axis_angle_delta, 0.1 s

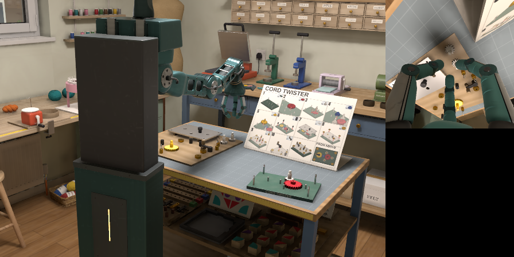R 737 -58 134, 0 0 -100, -98 -20 0, 27, tips 0 -21 153, 19 11 152, -19 11 152. Base. Camera -1104 -643 651, 88 37 -29, 40 -92 2

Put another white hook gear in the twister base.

position: 0.0 0.0 -1.3; gripper: 2.7; thumb: 0.0 0.0 -0.1; index: 0.0 0.0 0.0; middle: -0.1 0.0 0.0
base: 0.0 0.0 0.0
